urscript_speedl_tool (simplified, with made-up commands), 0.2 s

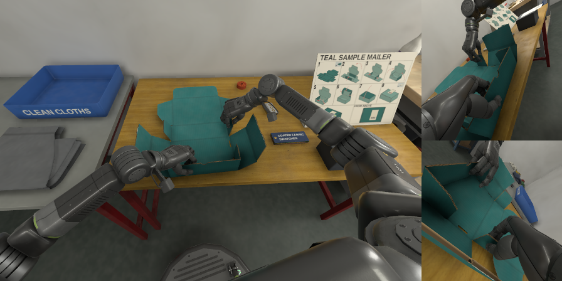R 89 517 507, -9 97 22, -98 -5 -17, 0, tips 15 40 124, 23 52 126, 5 52 124, -10 42 56, -22 42 51. L -72 536 302, 20 98 7, -62 18 -76, 0, tips 33 -48 118, 25 -57 121, 5 -40 110, -12 -105 122, -28 -103 103. Base. Head -17 48. Camera 573, 1 78 63, 100 -2 0

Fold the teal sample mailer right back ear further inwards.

right: speedl(in_tool([0.038, 0.021, -0.017, 0.27, -0.62, 0.00]), a=5)
right: rq_move(255)
right: set_thumb([0.000, 0.000, 0.000])
right: set_index([0.000, 0.000, 0.000])
right: set_middle([0.000, 0.000, 0.000])
right: set_ring([0.000, 0.000, 0.000])
right: set_little([0.000, 0.000, 0.000])
left: speedl(in_tool([0.000, 0.000, 0.000, 0.00, 0.00, 0.00]), a=5)
left: rq_move(255)
left: set_thumb([0.000, 0.000, 0.000])
left: set_index([0.000, 0.000, 0.000])
left: set_middle([0.000, 0.000, 0.000])
left: set_ring([0.000, 0.000, 0.000])
left: set_little([0.000, 0.000, 0.000])
set_base([0.000, 0.000, 0.00])
set_head([0.00, 0.00])
